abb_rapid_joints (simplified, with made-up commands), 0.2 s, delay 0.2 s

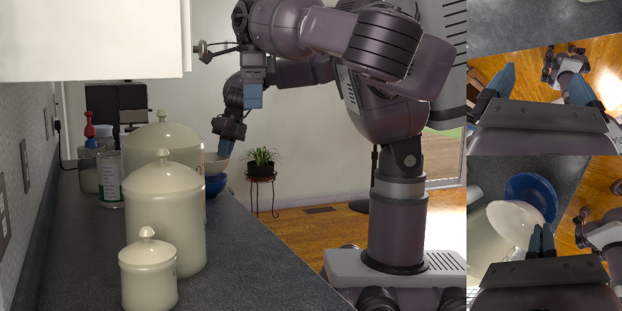R joints 80 56 -74 124 -117 68 -46, 545 -73 131, 24 25 -94, -67 -65 -35, 2. L joints 58 93 -22 134 107 -99 60, 453 314 330, 0 0 -100, 0 -100 0, 94. Torso joints 190. Camera 447 1319 429, 5 -98 -21, -100 -5 -1
T_ROB_R: MoveAbsJ [80.3,56.4,-74.1,123.9,-117.4,68.0,-45.8], v10, fine, tool0;
T_ROB_R: g_MoveTo 2.0;
T_ROB_L: MoveAbsJ [58.1,92.8,-21.9,133.6,107.2,-99.2,60.3], v10, fine, tool0;
T_ROB_L: g_MoveTo 94.0;
Set_torso [189.9];

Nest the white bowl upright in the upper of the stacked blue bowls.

T_ROB_R: MoveAbsJ [79.9,58.0,-73.7,122.5,-116.6,66.4,-48.4], v40, fine, tool0;
T_ROB_R: g_MoveTo 0.0;
